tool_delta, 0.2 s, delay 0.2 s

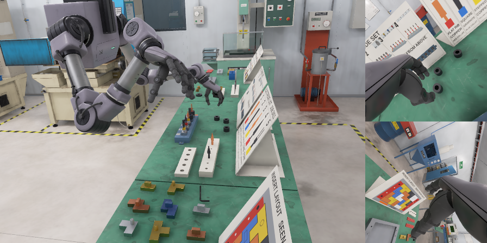R -46 222 727, -9 82 -57, 89 -19 -41, 96, tips 15 -12 123, 26 105 124, 5 106 125, -16 106 122, -40 102 103. L 152 558 1635, -1 100 -1, -96 0 29, 44, tips 15 -18 124, 23 -76 125, 5 -77 125, -11 -40 66, -27 -38 59. Base. Camera 666, -2 38 93, 100 6 0

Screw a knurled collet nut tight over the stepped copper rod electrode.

R500500500500500500500 L495486558500498491500t500500500i500499500m500500500r500500499l500500500 B500500500
